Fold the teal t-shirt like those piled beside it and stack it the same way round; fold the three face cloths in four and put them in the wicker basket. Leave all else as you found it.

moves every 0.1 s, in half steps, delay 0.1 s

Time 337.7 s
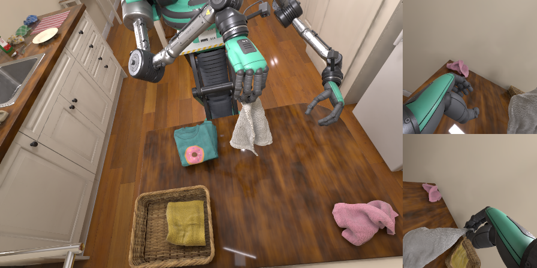C555 R514599338485595473549483415000t514547621i525554625m504557625r487549622l472551609e435597385 L573658358422540452449502586040t515481625i521426625m504426625r487425622l472424609e573628481

hold
hold
hold
hold
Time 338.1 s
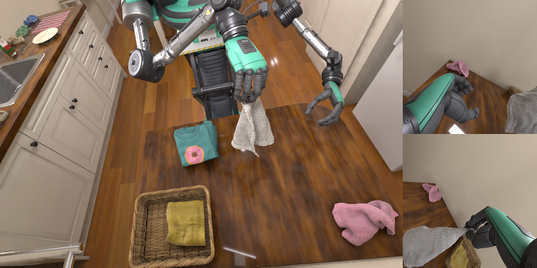C555 R514599338485595473549483415000t514547621i525554625m504557625r487549622l472551609e435597385 L573658358422540452449502586040t515481625i521426625m504426625r487425622l472424609e573628481

hold
hold
hold
hold
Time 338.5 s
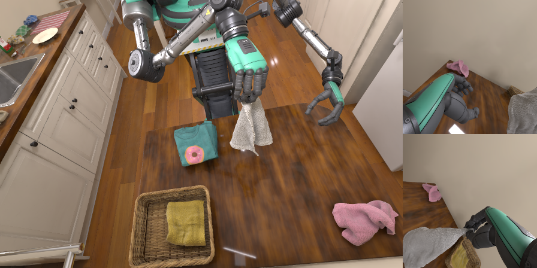C555 R514599338485595473549483415000t514547621i525554625m504557625r487549622l472551609e435597385 L573658358422540452449502586040t515481625i521426625m504426625r487425622l472424609e573628481

hold
hold
hold
hold
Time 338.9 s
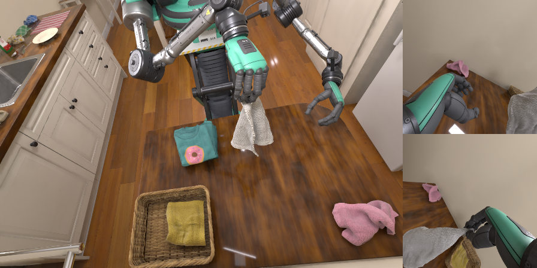C555 R514599338485595473549483415000t514547621i525554625m504557625r487549622l472551609e435597385 L573658358422540452449502586040t515481625i521426625m504426625r487425622l472424609e573628481

hold
R498498500500496500500 L498500500498500502500
R498498500500490500500e483492495 L494500499499500504500
R498500500500486500500e474486493 L492500500499502504500
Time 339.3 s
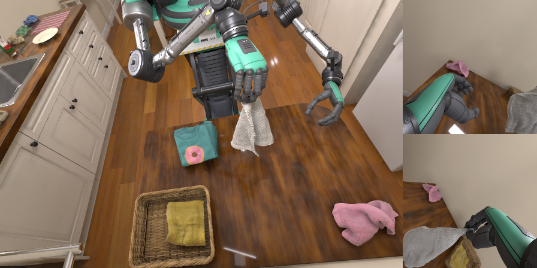C555 R514599338485595473550483415000t514547621i525554625m504557625r487549622l472551609e435597385 L573658358422540452449502586040t515481625i521426625m504426625r487425622l472424609e573628481

R498498500502484500500 L492500500497502505500
R496498503502480500500 L492500500497502507500
R496500503502478500500 L491502498497502507500
R498500502502476500500e475500499 L489502498497504507500
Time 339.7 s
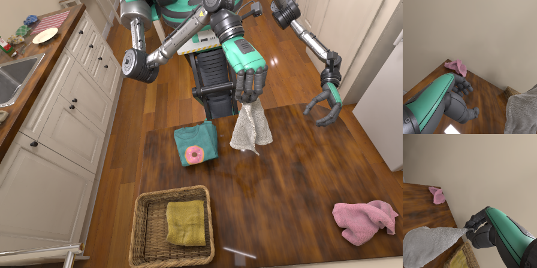C555 R513599338489595472560484422000t514547621i525554625m504557625r487549622l472551609e430596384 L572658358420536453450501586040t515481625i521426625m504426625r487425622l472424609e571629480

R498500500502476500500 L487502498497504507500
R496498501500474500500i495482491 L487502498497504507500
R496498501500472500500 L487500498496504509500
R496498503502472502500i496481491 L487500498496504509500
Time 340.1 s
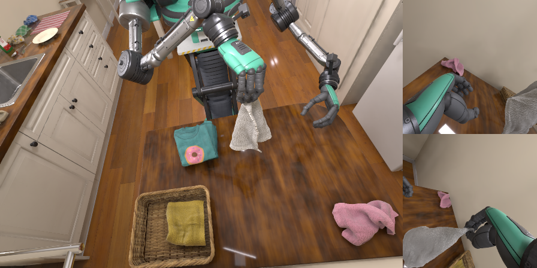C555 R513599339494596471573484433000t514547621i524554625m504557625r487549622l472551609e425596384 L569658357417531454452501588040t515481625i521426625m504426625r487425622l472424609e569631479

R496500503502470502500 L485502499496504509500
R496500501502468500500m501488495 L485502499498504509500
R496500501502468500500 L485502499498504509500
R496498501502468500500 L485502499496504509500
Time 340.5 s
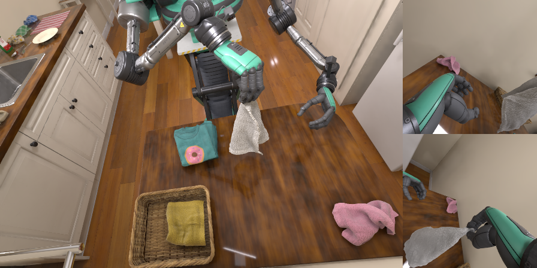C555 R513599339500596471586485451000t512547621i520554625m504556625r487549622l472551609e421597385 L566658357414524456455500589040t515481625i521426625m504426625r487425622l472424609e567633477

R496498503502468500500 L485502499496504509500
R496500503502468500500 L485502499496504509500
R496500501502468500500 L485504499496504509500
R496498501502468500500 L485502497496504511500
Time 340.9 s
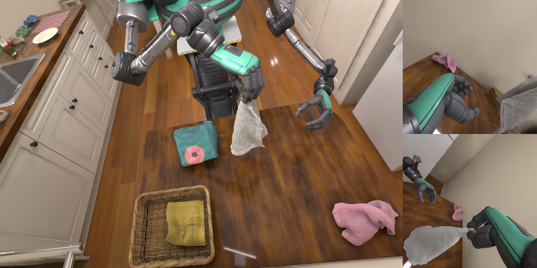C555 R512599339507596473595486472000t512547621i520554625m503557625r487549622l472551609e419597385 L563659357411517458457500590040t515481625i521426625m504426625r487425622l472424609e564634475

R496498501502468502500 L485502497496504509500
R496498501502468502500 L485502499496506509500
R496500503502470500500 L485502499498504509500
R498500500502470500500 L487502498498504509500
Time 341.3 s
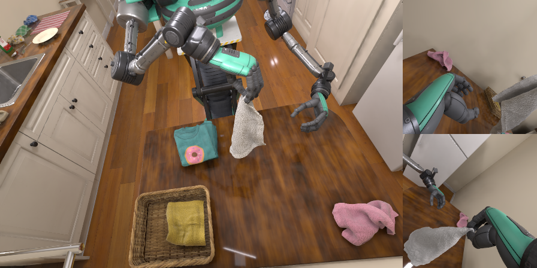C555 R512598340512596477599486495000t512547621i520554625m503557625r487549622l472551609e419596385 L560659356409509461460500592040t515481625i521426625m504426625r487425622l472424609e562636472

R498498500502472500500 L487502498496504509500
R498498500500474502500 L487502498495504507500
R498500502500474502500 L487500498497504507500
R496500503502476500500 L489500498497504507500
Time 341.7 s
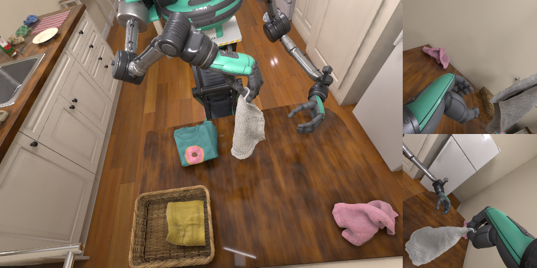C555 R511598340517597480598486515000t512547621i520554625m503557626r487549622l472551609e420595384 L557659356407503463463500593040t515481625i521426625m504426625r487425622l472424609e560637470

R496498501502478500500 L489502498497502507500
R498498500502480500500 L492502500499502506500
R500498500500482500500 L492500500499502506500
R498498500500484502500 L494500499497502505500
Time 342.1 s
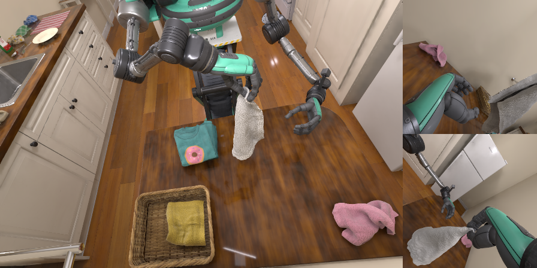C555 R511598340520597484594486531000t512547621i520554625m503557626r487549622l472551609e423593383 L555660356406498465465500594040t515481625i521426625m504426625r487425622l472424609e558637468

R498498500500486502500 L494500499
hold
L498500500
L498500500500500502500
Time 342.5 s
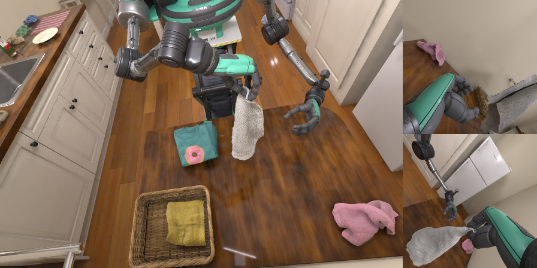C555 R511598340520597486591486540000t512548621i520554625m503557626r487549622l472551609e425592383 L554660356406495466466500594040t515481625i521426625m504426625r487425622l472424609e557638467

hold
L500500500
hold
hold
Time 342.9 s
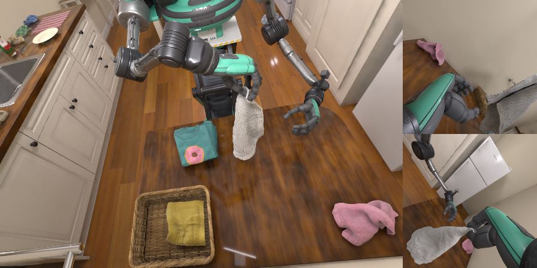C555 R511598340520597486591487539000t512548621i520554625m503557626r487549622l472551609e425592383 L553660356406494466466500594040t515481625i521426625m504426625r487425622l472424609e557638467

hold
hold
hold
hold
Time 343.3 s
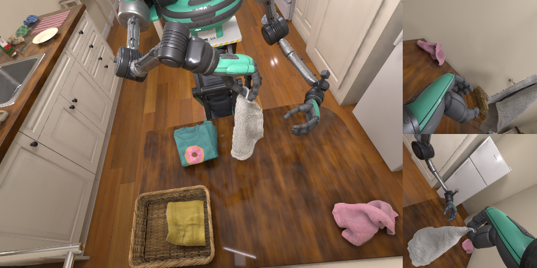C555 R511598340520597486591487539000t512548621i520554625m503557626r487549622l472551609e425592383 L554660356406494466466500594040t515481625i521426625m504426625r487425622l472424609e557638467

hold
hold
hold
hold
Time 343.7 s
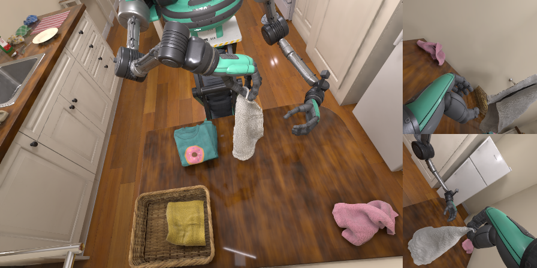C555 R511598340520597486591487539000t512548621i520554625m503557626r487549622l472551609e425592383 L554660356406494466466500594040t515481625i521426625m504426625r487425622l472424609e557638467

hold
hold
hold
hold
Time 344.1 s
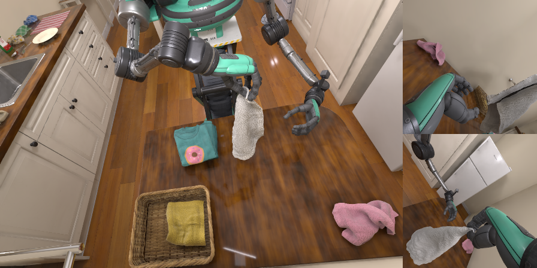C555 R511598340520597486591487539000t512548621i520554625m503557626r487549622l472551609e425592383 L554660356406494466466500594040t515481625i521426625m504426625r487425622l472424609e557638467

hold
hold
hold
hold
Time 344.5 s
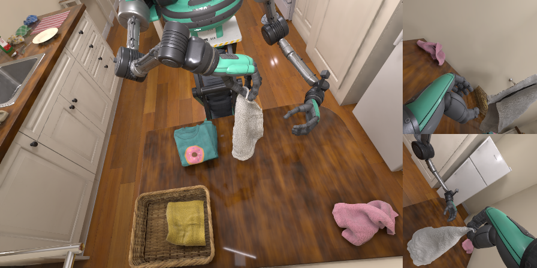C555 R511598340520597486591487539000t512548621i520554625m503557626r487549622l472551609e425592383 L554660356406494466466500594040t515481625i521426625m504426625r487425622l472424609e557638467

hold
hold
hold
Le525492505
Le549482513
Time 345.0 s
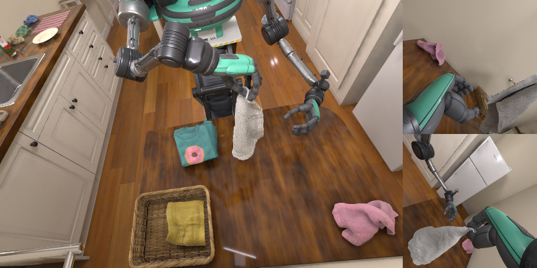C555 R511598340520597486591487539000t512548621i520554625m503557626r487549622l472551609e425592383 L554660356406494466466500594040t515481625i521426625m504426625r487425622l472424609e557638467

Le560476513
L502500502500500500500e559474509
Le558472505
Le555472500
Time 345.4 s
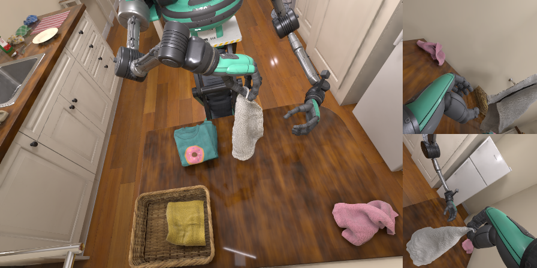C555 R511598340520597486591487539000t512548621i520554625m503557626r487549622l472551609e425591383 L554660356406494466466500594040t515481625i521426625m504426625r487425622l472424609e569633469

Le552470496
Le549470493
Le541474492
hold
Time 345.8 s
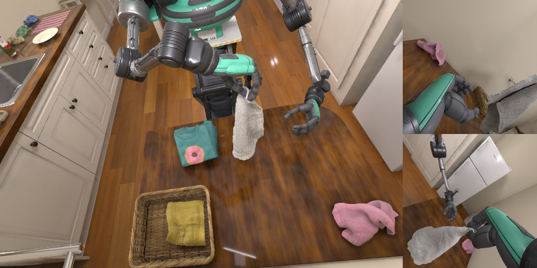C555 R511598340520597486591487539000t512548621i520554625m503557626r487549622l472551609e425592383 L554660356406494466466500594040t515481625i521426625m504426625r487425622l472424609e580627468

hold
hold
hold
hold
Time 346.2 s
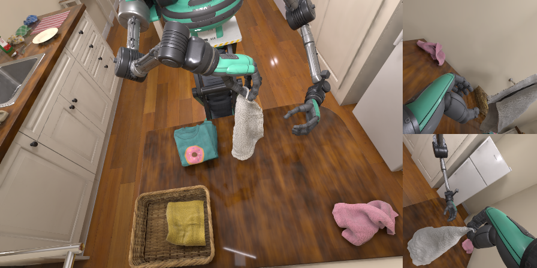C555 R511598340520597486591487539000t512548621i520554625m503557626r487549622l472551609e425592383 L554660356406494466466500594040t515481625i521426625m504426625r487425622l472424609e582625468

hold
L496498499500500498500
L489496496501500496500i500501500r501501500
L484494493501502496500e494502501
L482494491501502496500t500499500r500501500e492504500
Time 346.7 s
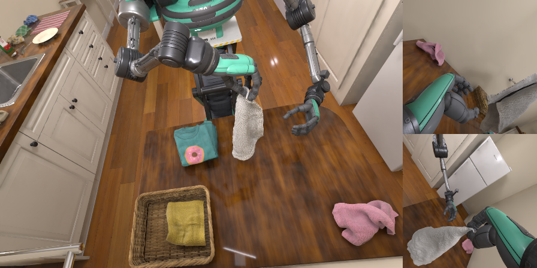C555 R511598340520597486591487539000t512548621i520554625m503557626r487549622l472551609e425592383 L553659355406496466466500594040t515481625i521426625m504426625r487425622l472424609e582625468

L480492490501502496500e494504501
L478492490503500493500i500499500e496502501
L477490488503500493500i500501500m500501500e496502501
L475490488503502493500t500499500i500499500m501500500l500501500e498502498
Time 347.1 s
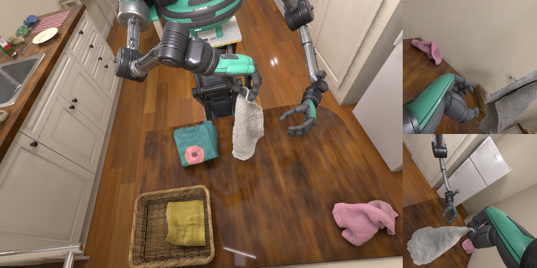C555 R511598340520597486591487539000t512548621i520554625m503557626r487549622l472551609e425592383 L548658353406500467467500594039t515480625i521426625m504426625r487426622l472424609e581626468

L475492488503502493500i500501500m500501500e495504497
L475490488502502491500i500499500r500501500e493504497
L475488486502500491500i500501500e495504497
L473490489503500493500e499502496
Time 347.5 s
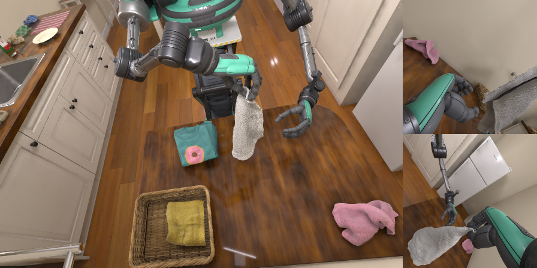C555 R511598340520597486591487539000t512548621i520554625m503557626r487549622l472551609e425591383 L543656351405505468468500595038t515479625i521426625m504427625r487426622l472425609e580627467

L475492488501502494500e501502494
L477490488501502494500e500500492
L480492490503500493500e501500494
L482492491503500495500i500501500m500501500l500501500e501498494
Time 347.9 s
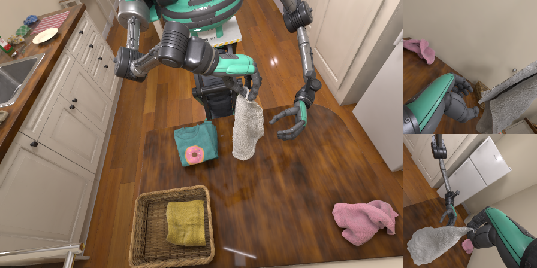C555 R511598340520597486591487539000t512548621i520554625m503557626r487549622l472551609e425592383 L538655348405510469469500595037t515479625i521427625m504427625r487427622l472425609e580627466

R500500502 L484494493501502496500
L489496494
L493498497500500498500
hold
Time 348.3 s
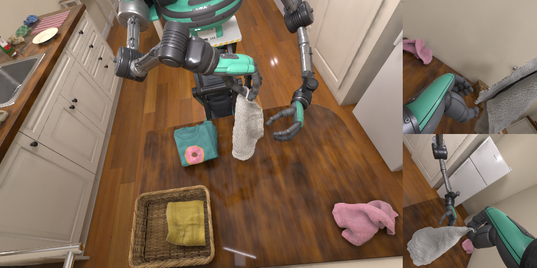C555 R511598340520597486591487539000t512548621i520554625m503557626r487549622l472551609e425591383 L535654347406513470470500595036t515479625i521428625m504428625r487427622l472425609e580627465

hold
hold
L498500498t500499500i500499500r500501500
L493500495t500498500i500501500m500501500r500502500l500501500
L490500492t500495499
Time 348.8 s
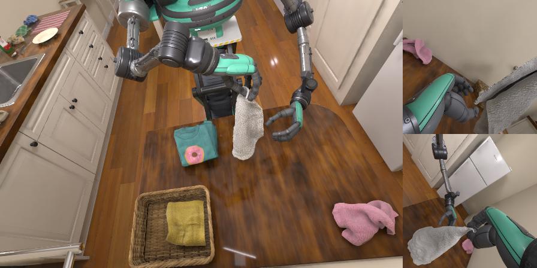C555 R511598340520597486591487539000t512548621i520554625m503557626r487549622l472551609e425591383 L534654346406514470469500595036t515479625i521428625m504428625r487427622l472425609e580627465

L490500492t500498500m500502500r500502500l500502500
L488502492t500497499m500501500
L486502490t500493499i500503500m500502500r500502500l500502500
L484502491t500501500i500500501m501500500
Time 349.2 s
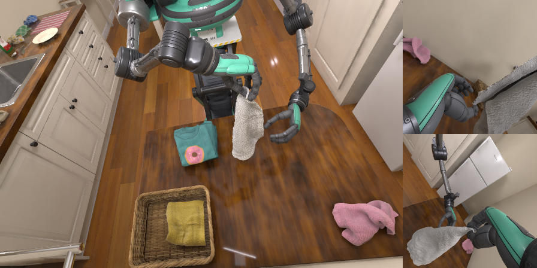C555 R511598340520597486591487539000t512548621i520554625m503557626r487549622l472551609e425591383 L532654344406514470469500595031t516475624i521429625m504430625r487430622l472427609e579628463

L484502491t500496500i500502500m500502500r500502500l500502500
L484502491t499502501
L484500491t500498500i500503500m500501500l500502500
L484502493t500493498i500505499m500502499r500501500
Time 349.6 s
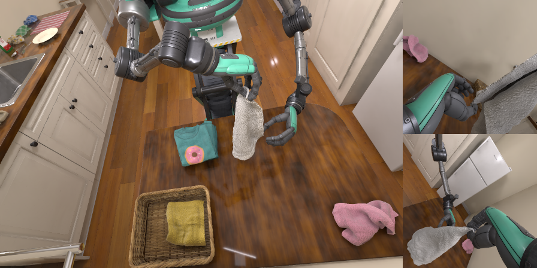C555 R511598340520597486591487539000t512548621i520554625m503557626r487549622l472551609e425591383 L528655342406514470469500595027t515473624i521431625m504432625r487432622l472429610e578629461

L484502493t500499500i500499500m500501500
L487502494t500497500i500501500m500502500
L487500494t500504502r500501500l501501500
L489500496t500499500m501500500r500505500l501505500
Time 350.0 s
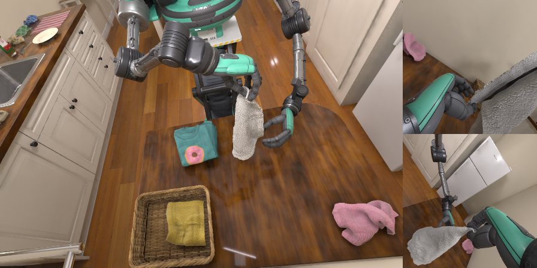C555 R511598340520597486591487539000t512548621i520554625m503557626r487549622l472551609e425591383 L525655341406514470469500595022t515470624i521433625m504433625r487432622l472430610e576630459

L491500498t500503500m500501500r500501500l500501500
L494502499
Lm499500500
L500498500
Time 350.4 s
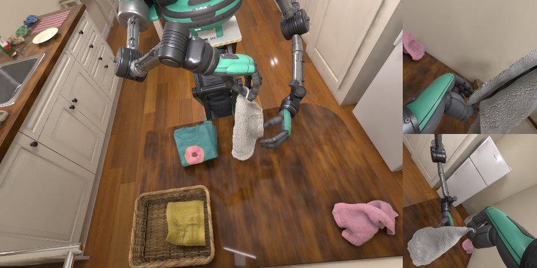C555 R511598340520597486591487539000t512548621i520554625m503557626r487549622l472551609e425591383 L523656340406514470469500595024t515472624i521434625m504434625r487434622l472432610e575630458

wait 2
Lr500501500l500501500
L498500500t500499500i500501500
L496498499t501493498i500504499m501502499r500503500l500503500
Lt500499500i500501500m500501500r500502500
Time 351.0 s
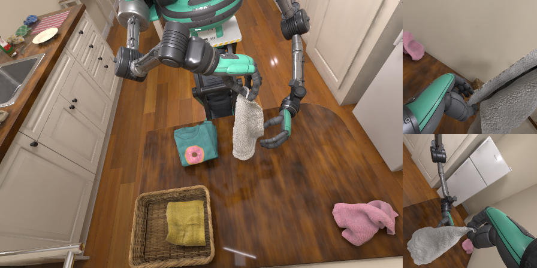C555 R511598340520597486591487539000t512548621i520554625m503557626r487549622l472551609e425591383 L524655340406514470469500595024t515473624i521434625m504433625r487434622l472432610e575630458

L498498498t501491498i500504499m500502500r500504500l500504500
Lt501483495i500508498m500504499
L498498500t499499501i500502500m500504500r500501500l500501500
Lt500501501i500500501m500501500r500503500l500503500
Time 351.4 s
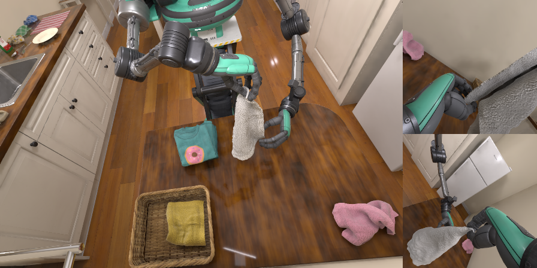C555 R511598340520597486591487539000t512548621i520554625m503557626r487549622l472551609e425591383 L523655340406514470469500595012t516464622i521439624m504436625r487438622l472436610e575630458

Lt500496499i500504499m500503500r500503500l500503500
Lt502483494i500510497m500505499r500504500l500504500
Lt502485494r500503500l501503500
Lt499509503i500495502m500501501r500499500l501499500
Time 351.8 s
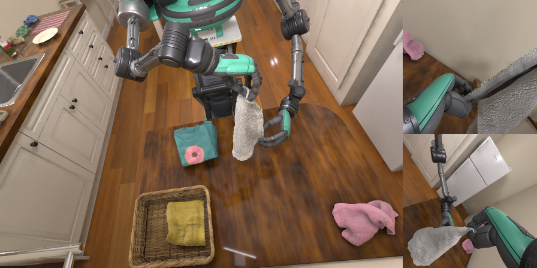C555 R511598340520597486591487539000t512548621i520554625m503557626r487549622l472551609e425591383 L523655340406514470469500595002t516458621i521443624m504440624r487441622l472439610e575630458

Lt500502501i499500500r500502500l500502500
Lt501493498i499505499m500501500
Lt502480492i499512496m500505498r500503500l500503500
Lt502480491i500512496m500506497
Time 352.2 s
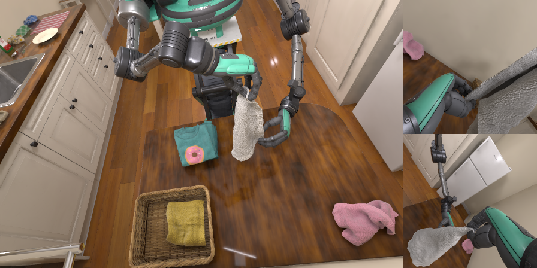C555 R511598340520597486591487539000t512548621i520554625m503557626r487549622l472551609e425591383 L523655340406514470469500595003t516459622i521442624m504441625r487443622l472441610e575630458

Lt503474487i499516494m501507497r500502500l500502500
Lt504473486i499517493m501507497
Lt504473485i499518492r500502500
Lt504473485i500519492m500508497r500502500l500502500
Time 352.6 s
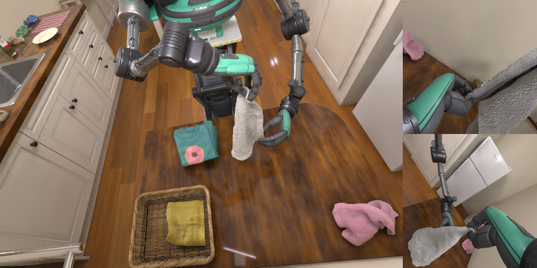C555 R511598340520597486591487539000t512548621i520554625m503557626r487549622l472551609e425591383 L523655340406514470469500595000t515456622i520442625m504444624r487445622l472443610e575630458

hold
hold
Lt505472484i501520492r500501500l500501500
hold
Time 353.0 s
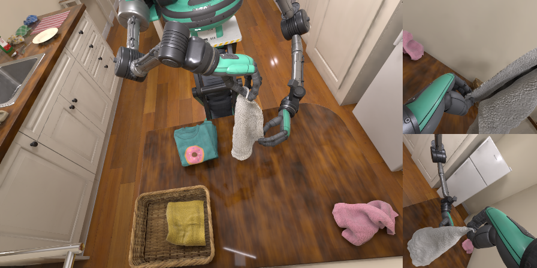C555 R511598340520597486591487539000t512548621i520554625m503557626r487549622l472551609e425591383 L523655340406514470469500595000t515455622i519442625m504445624r487447622l472445610e575630458

hold
Lm501507497r500501500l500501500
Lt503471484i497521491
Lm501506497
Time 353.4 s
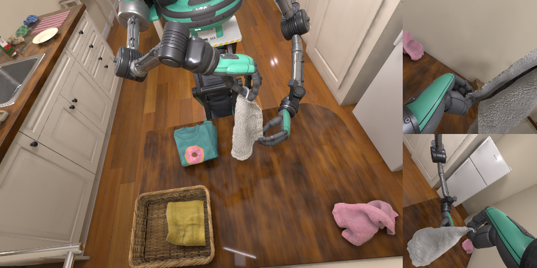C555 R511598340520597486591487539000t512548621i520554625m503557626r487549622l472551609e425591383 L523655340406514470469500595000t517455622i523442625m504447623r487448622l472446610e575630458

Lr500501500l500501500
Lt502471483m500506497
R500500502500498498500 L502498502502500498500
R501500506498496498500 L511496502501502494500
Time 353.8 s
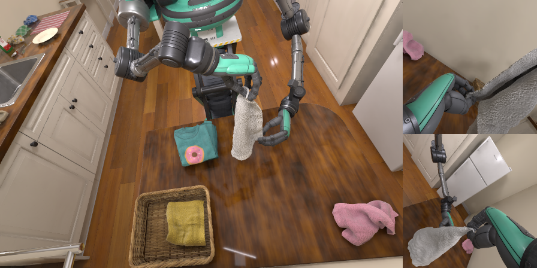C555 R511598340520597486591487539000t512548621i520554625m503557626r487549622l472551609e425591383 L523655340406514470469500595000t519455622i525442625m504449623r487449622l472447610e575630458

R503500507498494498500 L517494505500502492500r500501500l500501500
R504500509497494496500 L522490506500504490500
R505500513495494497500 L524490508500504488500
R505500513495492497500 L528488507500504488500
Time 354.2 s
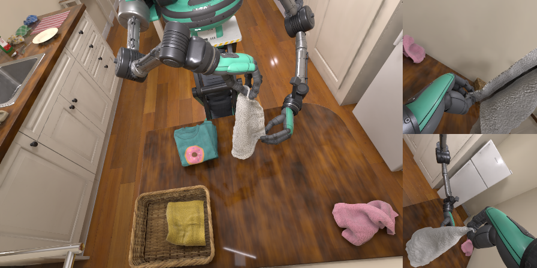C555 R512598342523596485589486543000t512548621i520554625m503557626r487549622l472551609e425592383 L526654341406519471471501596000t519455622i525442625m504450622r487450622l472448610e580627458

R505500515495490497500 L530488506502504487500
R505498517495490495500 L532486508501506485500e544462498
R505500517495490495500 L532484508501506484500e546458497
R507502517495490495500 L532482510501506484500e543456500
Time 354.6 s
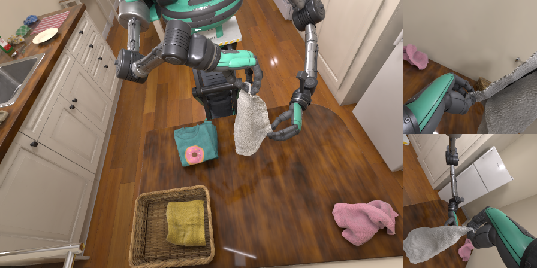C555 R513598345526595483586485548000t511548621i520554625m503557626r487549622l472551609e424594384 L532652342408529474474504597000t519455622i525442625m504450622r487450622l472448610e588621458

R507500517493490495500 L534482510501506484500e539454501
R506500519493488495500 L537480511501506482500
R506502519493488493500 L537480511501506482500
R506504519493488493500 L537478511500506480500
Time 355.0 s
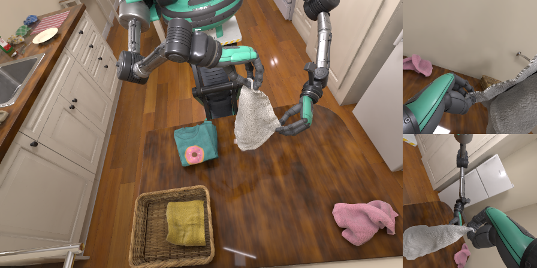C555 R514598348531593481582484556000t511548621i520554625m503557626r487549622l472551609e424596385 L540649345411540478479506598000t519455622i525442625m504450622r487450622l472448610e597611458

R508502521493488493500 L537478511500506480500
R508502521493488493500 L537476513500506480500
R508504523493486493500 L537476513502508479500
R508506523493486493500 L537474513502508477500
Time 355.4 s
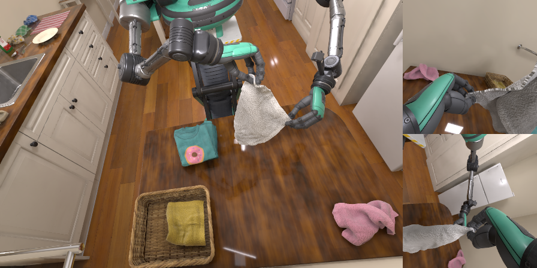C555 R516599352538590478576484563000t511548621i520554625m503557626r487549622l472551609e423599386 L548645347417553482484509598000t519455622i525442625m504451622r487450622l472448610e604600458

R508506523493486493500 L537474513502508477500
R506508523493486493500 L536476516502508477500
R506508523491486494500 L536476516502506477500
R508510523491486494500 L535474514500506478500
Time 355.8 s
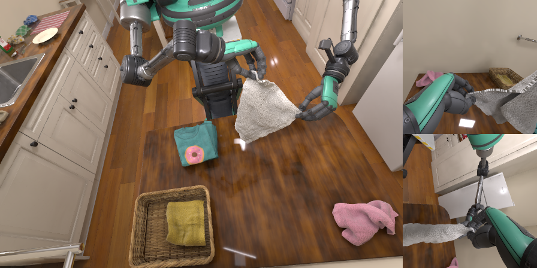C555 R518600357545587477568484572000t511548621i520554625m503557626r487549622l472551609e423602387 L556640350426566487491509599000t519455622i525442625m504451622r487450622l472448610e609587459

R508512523491486494500 L533476514500508478500
R508512523493486493500 L532476516502508477500
R508514523493486493500 L530476517502508477500
R508516523493486493500 L529478515502508477500
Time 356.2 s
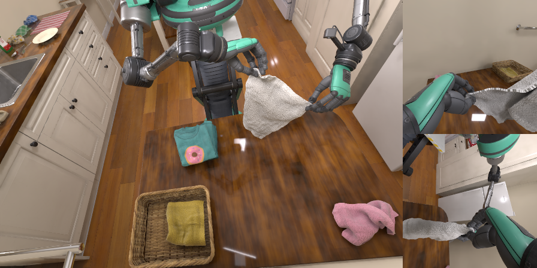C555 R521603362551583477560486579000t511548621i520554625m503557626r487549622l472551609e423605389 L564636354438578490497510599000t519455622i525442625m504451622r487450622l472448610e611571459

R508516523491486494500 L527480515502508477500
R508518523491486494500 L528480517502508477500
R508520521493488493500t508526485 L528480517502506477500
R508522521493488493500 L524482518500506478500
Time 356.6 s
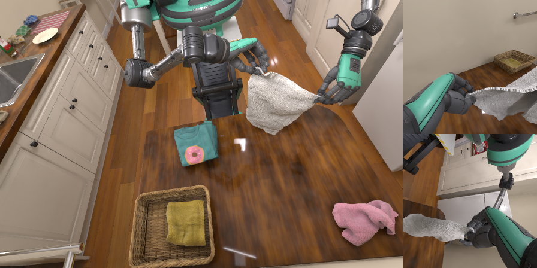C555 R523606367557579477551488585000t511548621i520554625m503557626r487549622l472551609e423609391 L570632357451587494504509600000t519455622i525442625m504451622r487450622l472448610e610555457

R508522521493486493500 L521486516500506480500
R508524521493486493500 L521486514502508479500
R508524519493488493500 L519488515502508479500
R506524519493488495500 L517490515502506479500
